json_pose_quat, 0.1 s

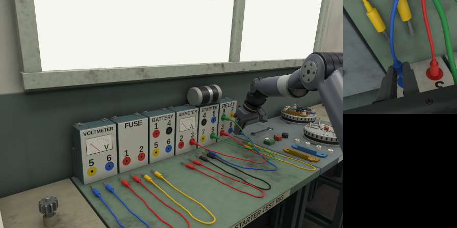R 719 -185 50, 39 7 -92, -19 98 -1, 12. Base. Camera -78 557 423, 85 -44 -28, -45 -89 3
{"arm": {"position": [0.719, -0.185, 0.050], "rotation": [0.202, -0.093, 0.975, 0.016], "gripper": 0.012}, "base": [0.000, 0.000, 0.000]}

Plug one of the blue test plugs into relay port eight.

{"arm": {"position": [0.732, -0.183, 0.050], "rotation": [0.203, -0.093, 0.975, 0.016], "gripper": 0.000}}
